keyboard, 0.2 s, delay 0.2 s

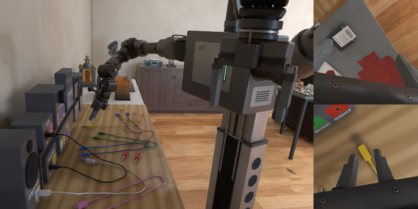R -328 469 1218, -43 90 6, 14 0 99, 29. L 171 120 411, 0 100 0, 77 0 -64, 110. Base. Camera 534, 2 29 96, 100 -6 0

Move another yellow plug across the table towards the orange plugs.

-
